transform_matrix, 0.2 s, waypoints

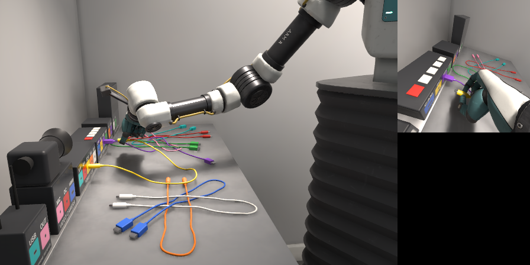R 373 -651 832, 26 -29 -92, -60 -80 8, 0, tips 19 36 106, 19 56 108, 7 45 63, -10 43 56, -22 42 50. Base. Camera 764 272 1132, -58 -77 -26, -80 60 0
matrix: 0.759 -0.598 0.260 0.373 -0.528 -0.797 -0.292 -0.651 0.381 0.084 -0.921 0.832; gripper: 0.000; thumb: 0.019 0.036 0.106; index: 0.019 0.056 0.108; middle: 0.007 0.045 0.063; ring: -0.010 0.043 0.056; little: -0.022 0.042 0.050
base: 0.000 0.000 0.000

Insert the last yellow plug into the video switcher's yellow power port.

matrix: 0.769 -0.585 0.260 0.383 -0.516 -0.806 -0.288 -0.660 0.378 0.087 -0.922 0.817; thumb: 0.024 0.067 0.081; index: 0.027 0.028 0.082; middle: 0.007 0.046 0.063
